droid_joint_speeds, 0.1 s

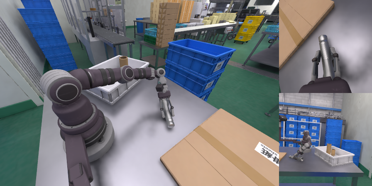R joints -16 97 -33 22 37 83 -77, 320 -85 826, -21 -66 -73, -84 50 -21, 29. Camera 47 -268 1197, 42 65 -64, 84 -54 0

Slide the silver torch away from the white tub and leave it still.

[-0.04, -0.10, 0.05, 0.21, -0.12, -0.11, 0.12, 0.81]
